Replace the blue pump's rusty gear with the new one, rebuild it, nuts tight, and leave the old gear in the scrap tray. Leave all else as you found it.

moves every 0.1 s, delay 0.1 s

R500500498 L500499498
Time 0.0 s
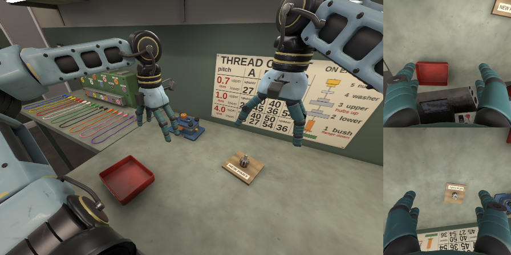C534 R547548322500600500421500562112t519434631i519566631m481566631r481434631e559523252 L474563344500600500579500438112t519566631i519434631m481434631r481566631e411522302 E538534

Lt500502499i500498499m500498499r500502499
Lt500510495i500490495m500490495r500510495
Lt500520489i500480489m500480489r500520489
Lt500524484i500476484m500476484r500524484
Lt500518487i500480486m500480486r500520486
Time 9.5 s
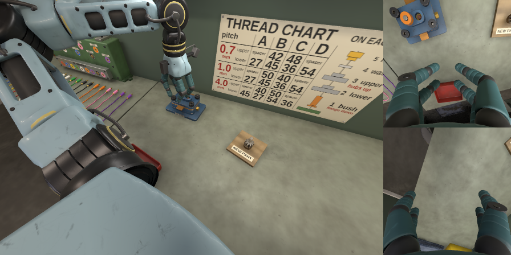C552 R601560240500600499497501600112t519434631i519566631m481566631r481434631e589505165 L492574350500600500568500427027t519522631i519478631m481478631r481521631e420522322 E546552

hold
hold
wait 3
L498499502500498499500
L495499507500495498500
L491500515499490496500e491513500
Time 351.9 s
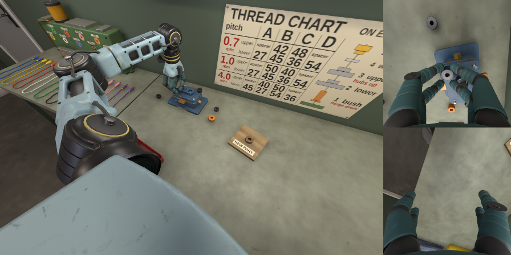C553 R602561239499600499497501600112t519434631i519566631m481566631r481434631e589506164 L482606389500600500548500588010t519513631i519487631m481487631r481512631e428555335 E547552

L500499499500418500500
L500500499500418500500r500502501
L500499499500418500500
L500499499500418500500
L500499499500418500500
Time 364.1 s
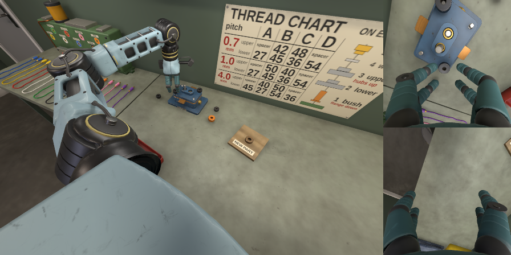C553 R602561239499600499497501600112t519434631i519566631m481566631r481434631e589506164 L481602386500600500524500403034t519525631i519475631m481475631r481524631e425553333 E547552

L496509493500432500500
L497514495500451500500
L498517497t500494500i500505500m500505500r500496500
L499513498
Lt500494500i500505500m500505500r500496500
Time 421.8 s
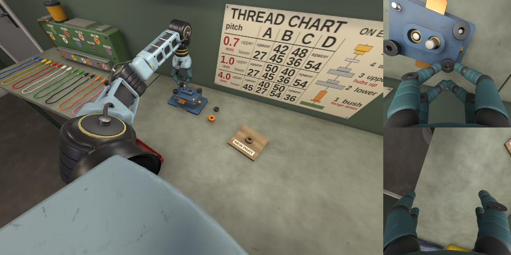C553 R602561239499600499497501600112t519434631i519566631m481566631r481434631e589506164 L491608406500600500402500521019t520518630i519484631m481495630r481504630e451567342 E547552

L499499499
hold
hold
hold
Lt499484494i500524489m500521487r500479487
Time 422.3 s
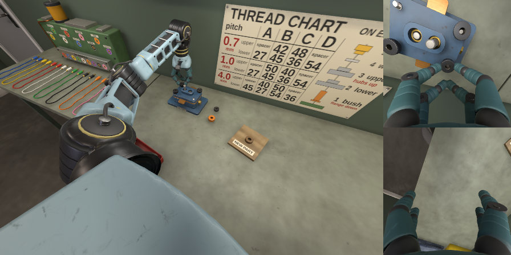C553 R602561239499600499497501600112t519434631i519566631m481566631r481434631e589506164 L490608406500600500401500516020t519519630i519483631m481494630r481505630e451567342 E547552

Lt500497499i500504498m500504498r500496498
Lt500502500i500498500m500498500r500502500
Lt500504500i500497500m500496500r500504500
Lt500508500i500493500m500489500r500511500
Lt499508500i500492500m500485500r500516500
Lt499503500i500496500
Lt499497500m500492500
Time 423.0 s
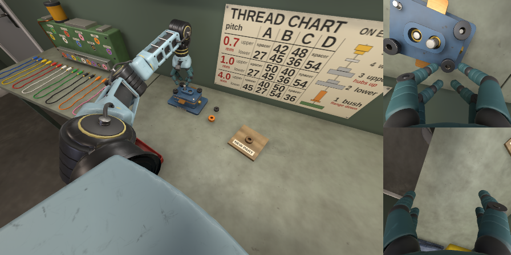C553 R602561239499600499497501600112t519434631i519566631m481566631r481434631e589506164 L490608406500600500401500517037t519528631i519475631m481480630r481520630e451567342 E547552

L499496498i500501500
L500489498
L501481497500503500500t500500501m500498501r500502501
L506475494500511500500
L514473489500520500500
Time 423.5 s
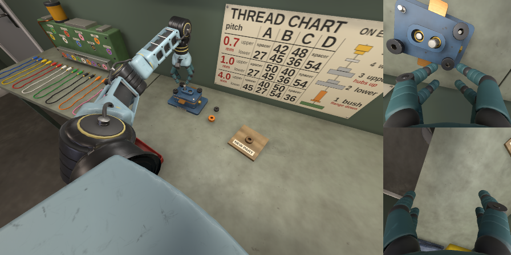C553 R602561239499600499497501600112t519434631i519566631m481566631r481434631e589506164 L491603406500600500402500520033t518524631i519476631m481476631r481524631e451565342 E547552

L527476480500529500500
L541482471500535500500
L552491462500539500500e512500502
L560500457500541500500e515500502
L563509454500542500500e517500502
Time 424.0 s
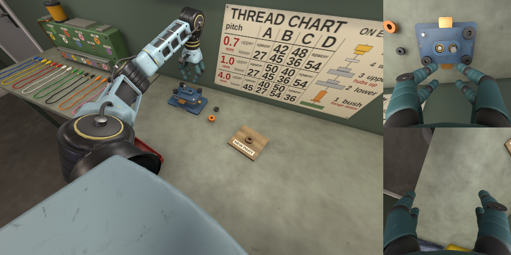C553 R602561239499600499497501600112t519434631i519566631m481566631r481434631e589506164 L506597395500600501421499561033t518525632i519476631m481475631r481525631e455565343 E547552

L563515454499541500500
L561522455499541500500
L556527459499539500500
L548531465500536499500
L537532473500532499500
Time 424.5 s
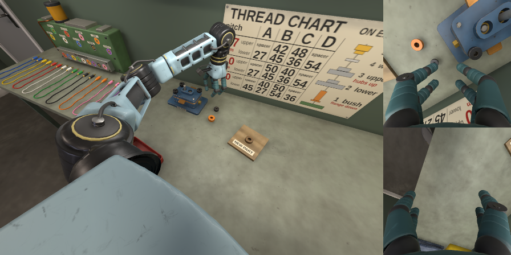C553 R602561239499600499497501600112t519434631i519566631m481566631r481434631e589506164 L528605380499600500460499592033t518525632i519476631m481475631r481525631e462566343 E547552

L524530481500526499500
L513524489500520499500
L506516494
hold
L500502499500502500500
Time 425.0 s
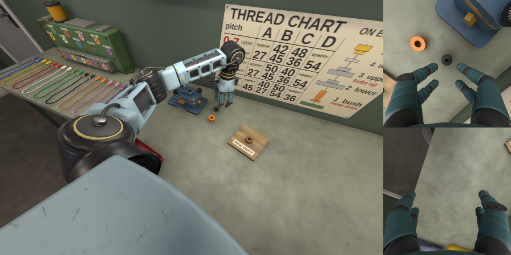C553 R602561239499600499497501600112t519434631i519566631m481566631r481434631e589506164 L536615374500600500489500599033t518525632i519476631m481475631r481525631e467571342 E547552

hold
hold
hold
L499509499
L499519499
L499525498
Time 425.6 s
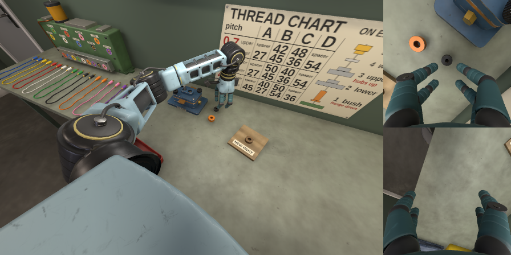C553 R602561239499600499497501600112t519434631i519566631m481566631r481434631e589506164 L536616374500600500490500600033t518525632i519476631m481475631r481525631e467572342 E547552

L499524498
L499516499
hold
hold
Lt500494500i500505500m500506500r500494500
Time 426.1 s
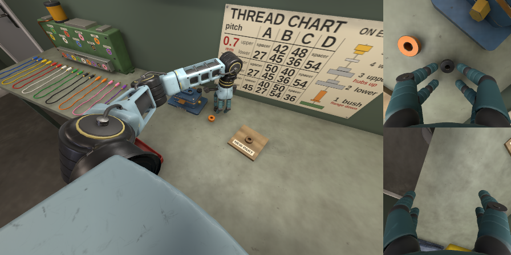C553 R602561239499600499497501600112t519434631i519566631m481566631r481434631e589506164 L536624374500600500490500600033t518525632i519476631m481475631r481525631e467574341 E547552

hold
Lt500494500m500506500r500494500
Lt500494500i500505501m500506500r500494500
Lt500499499i500500501m500506500r500494500
Li500500499m500506500r500494500
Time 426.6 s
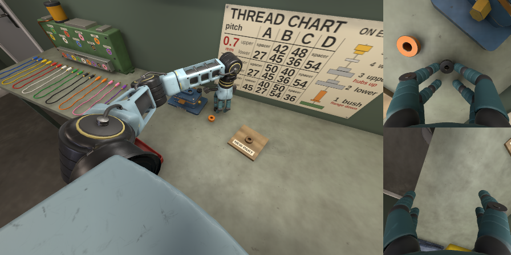C553 R602561239499600499497501600112t519434631i519566631m481566631r481434631e589506164 L536624374500600500490500600022t518518632i519480632m481483631r481517631e467574341 E547552

Lt500500499i500500499m500506500r500494500
Lm500506500r500494500
Lm500506500r500494500
Lm500506500r500494500
Li500502500m500502500r500498500
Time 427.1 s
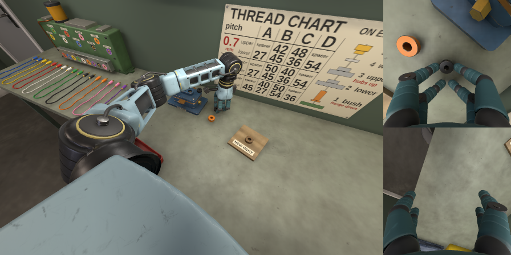C553 R602561239499600499497501600112t519434631i519566631m481566631r481434631e589506164 L536624374500600500490500600024t518519631i519479631m481492631r481509631e467574341 E547552

Lt500495498i500509497m500507496r500493496
Lt500490496i500516494m500514492r500486492
Lt500487495i500520492m500518490r500482490
Lr500484491
L499496499m500516491r500484491
L499492499
L500486499
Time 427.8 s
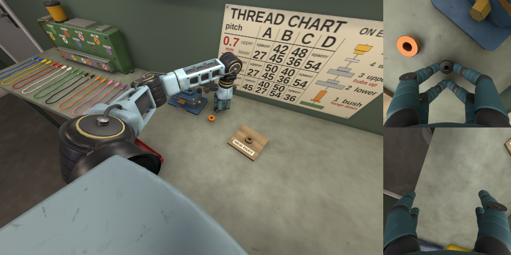C553 R602561239499600499497501600112t519434631i519566631m481566631r481434631e589506164 L536623374500600500490500600020t518517630i519481631m481495630r481505630e467573341 E547552

L500484499
L499487499
L499492499
hold
hold
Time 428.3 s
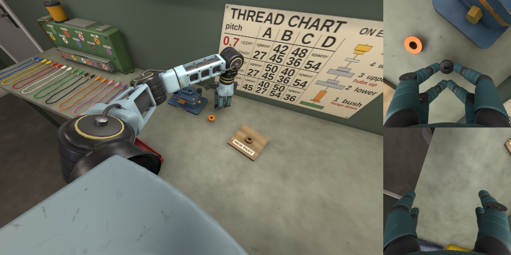C553 R602561239499600499497501600112t519434631i519566631m481566631r481434631e589506164 L536619374500600500490500600020t518517630i519481631m481495630r481505630e467572342 E547552

hold
L497490499499502500500
L494479499499504500500
L484468500500508500500
L473462500500512500500
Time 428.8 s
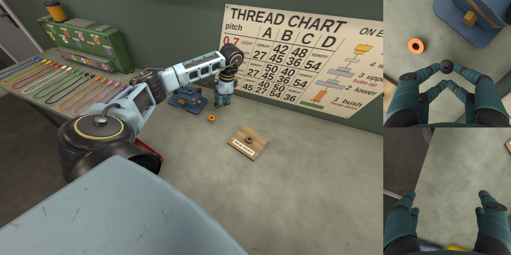C553 R602561239499600499497501600112t519434631i519566631m481566631r481434631e588506164 L534614374500600500494500600020t518517630i519481631m481495630r481505630e465570342 E547552

L457461501500517500500
L446464502500520500500
L441474502500521500500
L444485501499521500500
L455497500499519501500
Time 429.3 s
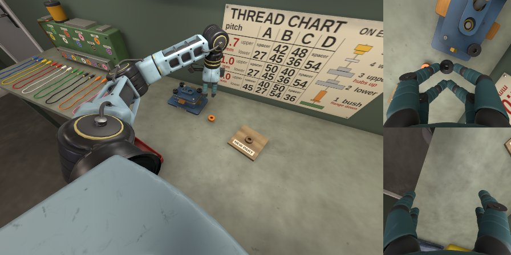C553 R602561239499600499497501600112t519434631i519566631m481566631r481434631e589506164 L516602375501600500519499598020t518517630i519481631m481495630r481505630e448564342 E547552

L468506500499515501500
L482508500500510501500
hold
hold
hold
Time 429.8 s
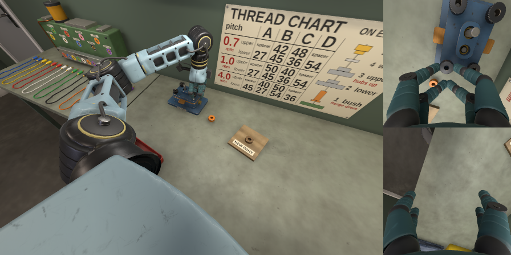C553 R602561239499600499497501600112t519434631i519566631m481566631r481434631e589506164 L508604375500600500532500595020t518517630i519481631m481495630r481505630e441563340 E547552

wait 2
L498501498
L498503497
L498504497
L498504498
L499504498
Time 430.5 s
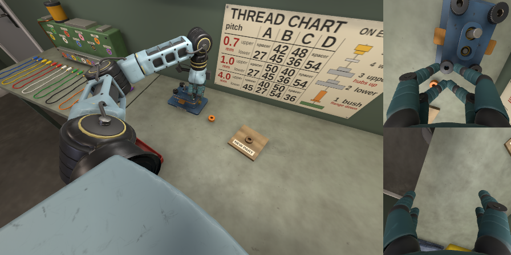C553 R602561239499600499497501600112t519434631i519566631m481566631r481434631e589506164 L507605375500600500532500595020t518517630i519481631m481495630r481505630e440563340 E547552

L499504499
L500503499
hold
hold
L499500497500514500500
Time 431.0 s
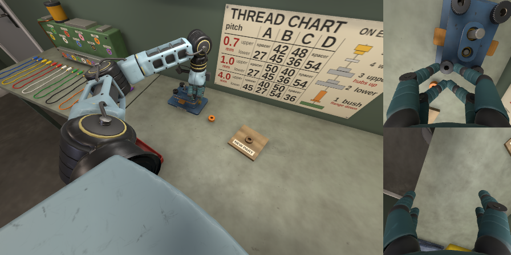C553 R602561239499600499497501600112t519434631i519566631m481566631r481434631e589506164 L507606375500600500532500595020t518517630i519481631m481495630r481505630e440563340 E547552

L498499495500527499500t500490497i500518493m500515492r500485492
L497499493500539499500
L496499493500543500500i500517494m500514493r500486493
L495499493500544500500
L494499494500544500500
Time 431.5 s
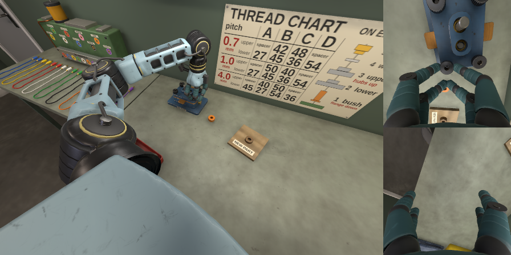C553 R602561239499600499497501600112t519434631i519566631m481566631r481434631e589506164 L506606373500600500571500570020t518518630i519481630m481495630r481506630e438562339 E547552

L494499495500544500500t500490497i500515495
L493499495500545500500
L493499496500545500500
L492500497500545500500
L492500498500545500500
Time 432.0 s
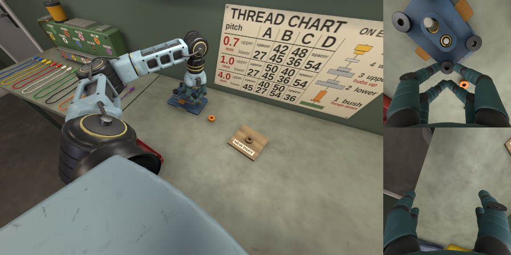C553 R602561239499600499497501600112t519434631i519566631m481566631r481434631e589506164 L504606372500600500597500523020t518518631i519481631m481495630r481506630e436561339 E547552

L493500498500542500500t500492497i500511496m500510495r500490495
L494499498500531500500t500497499i500504499m500503498r500497498
Lt500501500i500499500m500499500r500501500
Lt500503500i500496500m500497500r500503500
Lt500504500i500495500m500495500r500505500
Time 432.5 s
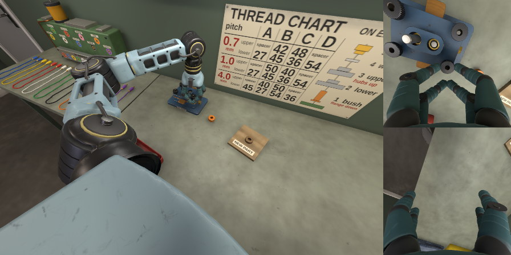C553 R602561239499600499497501600112t519434631i519566631m481566631r481434631e589506164 L502606372500600500598500478024t519520631i519480631m481493630r481508630e434560338 E547552

Lt500507500i500493500m500486500r500514500
Lt500505500i500497500m500486501r500514501
Lt500499500i500501500
L500499500t500497500
L500498504i500502500
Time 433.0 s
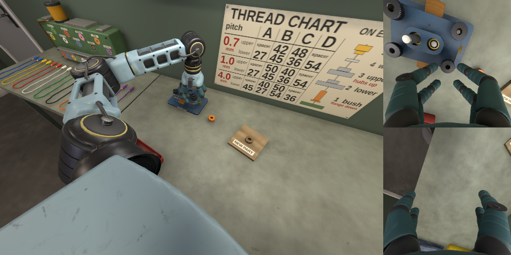C553 R602561239499600499497501600112t519434631i519566631m481566631r481434631e589506164 L502606372500600500598500478031t519524631i519476631m481478631r481522631e434560338 E547552

L501496508t500495500i500505500m500505500r500495500
L501494511t500490500i500510500
L502494512500496500500t500495500i500506500m500505500r500495500
L501496509500476500500t500501500i500504500m500505500r500495500
L500498505500452500500t500498499m500502499r500498499
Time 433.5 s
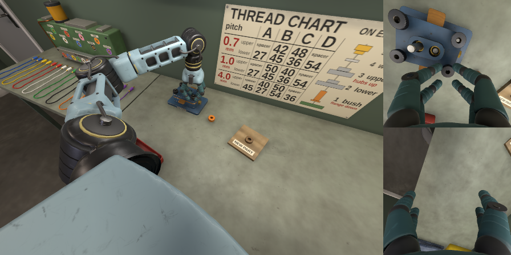C553 R602561239499600499497501600112t519434631i519566631m481566631r481434631e589506164 L503605375500600499598500480017t519517631i519484631m481483631r481517631e436560339 E547552

L499499501501434500500t500494498i500506498m500507497r500493497
L499499499501424500500t500495500i500503500m500502500r500498500
L500499499500421500500t500499499i500503499m500503499r500497499
L500499499500420500500t500497499i500508498m500508498r500492498
L500500499499420500500t500499500i500501500m500501500r500499500
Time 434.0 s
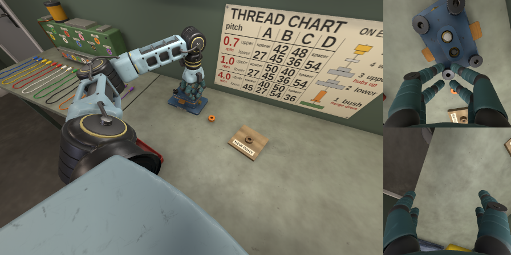C553 R602561239499600499497501600112t519434631i519566631m481566631r481434631e589506164 L503605376501600500569500572008t519513630i519489630m481489630r481511629e437561339 E547552

L500500499500419501500t500495499i500506498m500506498r500495498
L500499499500419500500t500501502i500496502m500495502r500504502
L499499499500419500500r500504502
L499499499500419500500m500495502
L499500499500419500500t500501500
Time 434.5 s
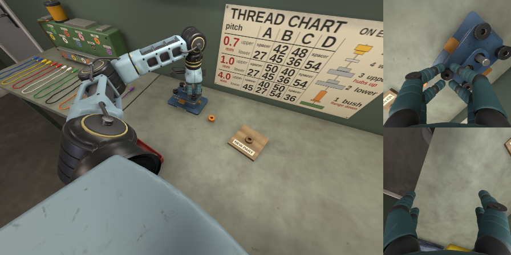C553 R602561239499600499497501600112t519434631i519566631m481566631r481434631e589506164 L503605376500600500478500598008t519513631i519489631m481488630r481511630e437562339 E547552

L500500499500419500500
L500501499500420500500
L500502499499420500500
L499503499499424500500t500495500i500505500m500504500r500495500e500500500
L499503499500444500500
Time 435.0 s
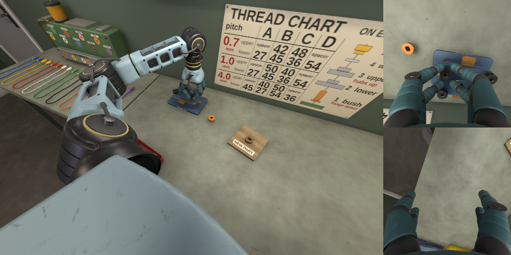C553 R602561239499600499497501600112t519434631i519566631m481566631r481434631e589506164 L503605376500600500401500515008t519512631i519488631m481488631r481511631e437563339 E547552

L499503499500467500500t500495500i500505500m500505500r500496500
Lt500495500i500505500m500505500r500495500
Lt500496500i500504500m500505500
L499500499t500499499i500502499m500502499r500499499
Lt500494497i500509496m500509496r500492496
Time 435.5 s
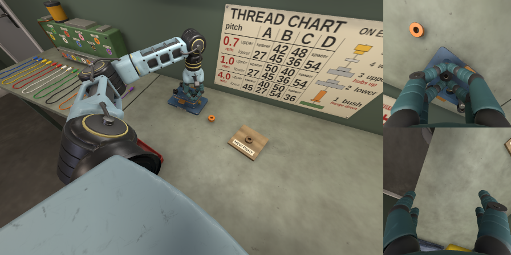C553 R602561239499600499497501600112t519434631i519566631m481566631r481434631e589506164 L503606376500600500401500486000t519507631i519493631m481492632r481506631e437562339 E547552

Lt500490496i500515493m500515493r500486494
Lt500488495i500518491m500518491r500484492
Lt500491496i500515493m500515493r500487494
Lt500493497i500513494m500512495r500490495
L499499499500504500500
L499499499500524500500
L499500499500548500500
L499500499501568500500
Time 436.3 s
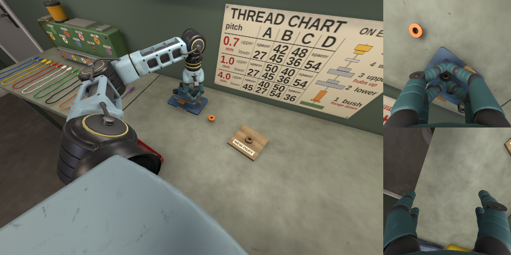C553 R602561239499600499497501600112t519434631i519566631m481566631r481434631e589506164 L503606376500600500400500498000t519505631i519493631m481493631r481505630e437562339 E547552

L499500499501577500500i500514494m500513494r500489495
L499499499500580500500t500492496i500515493m500514493r500487494
L499499498500581500500t500490495i500517492m500516492r500485493
L499500498500582500500i500518491r500485492
L499500498500582500500
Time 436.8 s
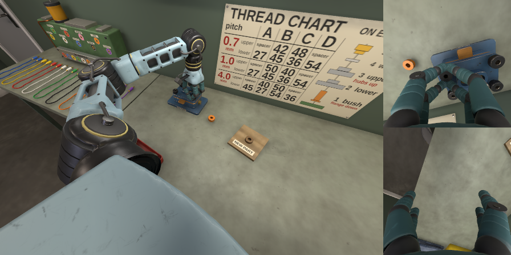C553 R602561239499600499497501600112t519434631i519566631m481566631r481434631e588506164 L503606376500600500447500585000t519505631i519494631m481494631r481505631e436562339 E547552

L498500497500582500500
L498499497500582500500
L498499498501582500500
L498499498501582500500
L498500498501581500500m500515492
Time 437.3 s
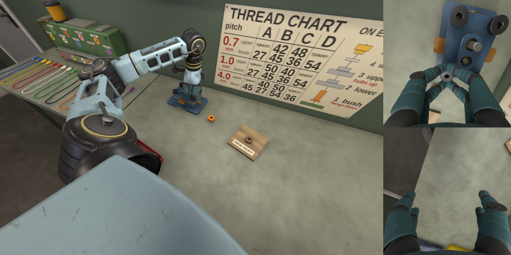C553 R602561239499600499497501600112t519434631i519566631m481566631r481434631e588506164 L503606376500600500553500585000t519505631i519494631m481494631r481505631e436562339 E547552

L497500498500581500500
L497500499500581500500
L498500499500582500500
L499500499500582500500
L499499499500582500500
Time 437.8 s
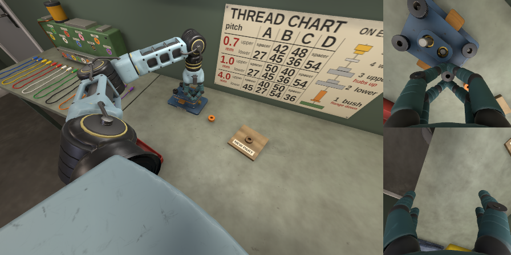C553 R602561239499600499497501600112t519434631i519566631m481566631r481434631e589506164 L503606376500600500600500502000t519505631i519494631m481494631r481506631e436561339 E547552

L498499499500582500500
L498500499500582500500
L498500498500581500500
L498500498500581500500
L498500498500581500500r500484492
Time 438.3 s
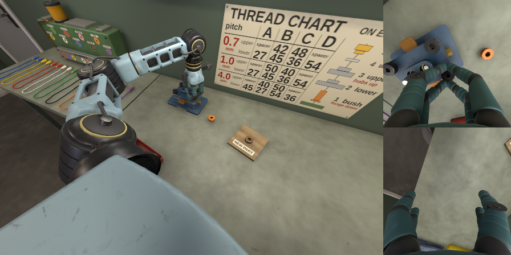C553 R602561239499600499497501600112t519434631i519566631m481566631r481434631e588506164 L503606376500600500546500411000t519505631i519494631m481494631r481505631e436561339 E547552

L498500498500582500500i500517491
L498500498500582500500t499494497i500512494m500510495r500490495
L498499498500578500500t499502499i500501497m500500498r500500498
L498499499500557500500t499508500i500494499m500494500r500507500
L498499499500533500500i500494500m500494500r500508501
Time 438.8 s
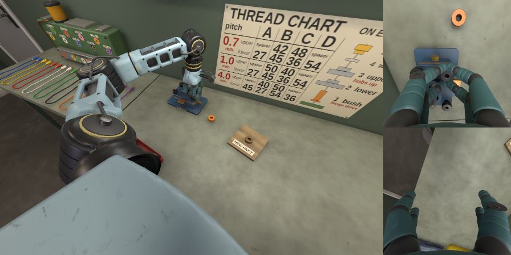C553 R602561239499600499497501600112t519434631i519566631m481566631r481434631e588506164 L503606376500600500435500424000t519506630i519492631m481493631r481506630e436561339 E547552

Lt500507501i500495500r500506501
Lt500503501m500496501
Lm500496501
Li500499500m500496501
L500500500500496500500i500501500
